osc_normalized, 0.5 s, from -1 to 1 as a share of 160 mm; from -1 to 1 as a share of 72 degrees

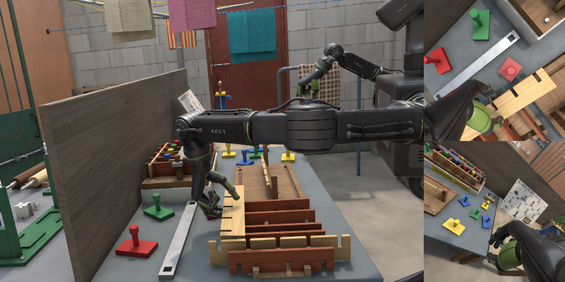R 302 -452 214, 0 0 -100, 100 0 0, 15, tips 15 32 124, 24 62 126, 6 62 126, -10 40 66, -22 39 60. L 505 259 71, -73 -13 -67, -66 -12 74, 33, tips 15 -23 124, 24 -71 126, 6 -71 125, -10 -40 66, -22 -39 60. Base. Camera 304 1047 436, 27 -93 -24, -96 -26 -9

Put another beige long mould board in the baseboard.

[0.000, 0.000, 0.000, 0.000, 0.000, 0.000, 0.68, 0.000, 0.000, 0.000, 0.000, 0.000, 0.000, 0.000, 0.000, 0.000, 0.000, 0.000, 0.000, 0.000, 0.000, 0.000, 0.002, -0.003, 0.012, 0.000, 0.000, 0.000, 0.34, 0.000, -0.016, 0.000, 0.003, 0.020, 0.005, 0.000, 0.016, 0.001, 0.000, 0.000, 0.000, 0.000, 0.000, 0.000, 0.000, 0.000, 0.000]
